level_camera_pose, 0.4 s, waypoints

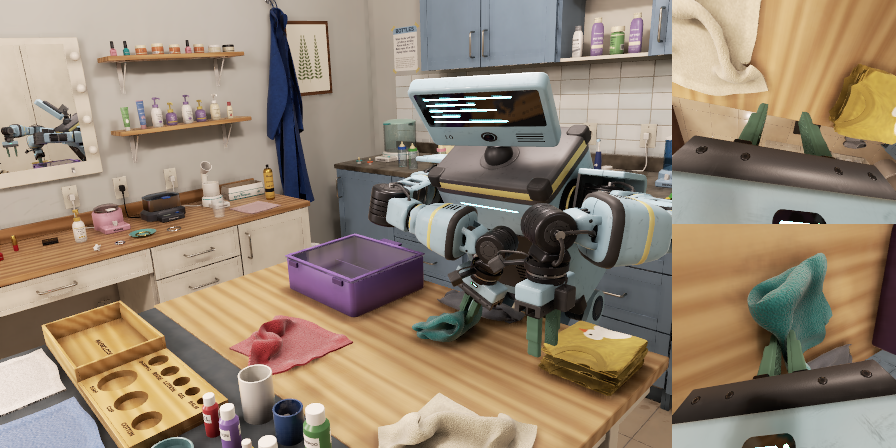R 265 564 1128, -25 92 30, -59 -39 71, 9. L 326 472 821, -1 100 -1, 77 1 64, 44. Base. Camera 619, -2 27 96, 100 7 0
R566641532475592530441461571009 L581618455499600499577501564044 B500500500

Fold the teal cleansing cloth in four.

R567644529477593527440464572006
